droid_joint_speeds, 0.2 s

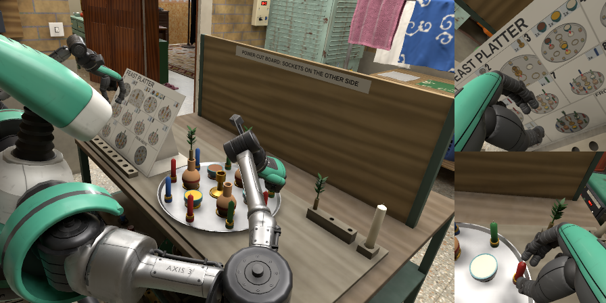R joints 107 61 -79 117 -118 74 -89, 583 -167 136, 19 38 -90, 91 -41 2, 23, tips 15 28 125, 24 66 125, 6 66 126, -9 40 66, -22 39 60. L joints 116 96 -69 111 87 -88 20, 449 459 210, -1 0 -100, -99 -12 1, 25, tips 15 -27 124, 23 -67 126, 7 -67 125, -10 -40 66, -22 -39 60. Torso joints 154. Base. Camera -29 -672 620, 61 65 -45, 75 -65 7

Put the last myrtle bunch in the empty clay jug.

[0.01, 0.21, -0.12, -0.43, 0.11, -0.25, -0.37, 0.76, 0.000, 0.000, 0.000, 0.000, 0.000, 0.000, 0.000, 0.000, 0.000, 0.000, 0.000, 0.000, 0.000, 0.000, 0.000, -0.02, 0.01, -0.02, 0.01, -0.01, 0.03, 0.00, 0.73, 0.000, 0.000, 0.000, 0.000, 0.000, 0.000, 0.000, 0.000, 0.000, 0.000, 0.000, 0.000, 0.000, 0.000, 0.000, 0.009, 0.000, 0.000, 0.00]
